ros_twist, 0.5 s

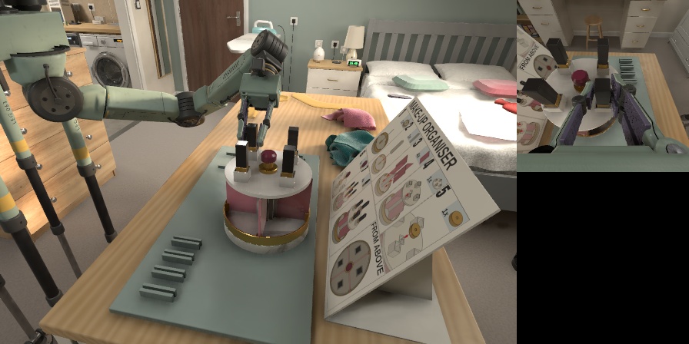R 736 -50 205, 2 -83 -56, -100 -2 0, 26. Base. Camera 860 -587 458, -17 84 -52, 98 21 1

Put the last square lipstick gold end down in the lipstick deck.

twist: {linear: {x: 0.000, y: 0.000, z: 0.041}, angular: {x: 0.00, y: 0.00, z: 0.00}}
gripper: {position: 0.030}
cmd_vel: {linear: {x: 0.000, y: 0.000}, angular: {z: 0.000}}
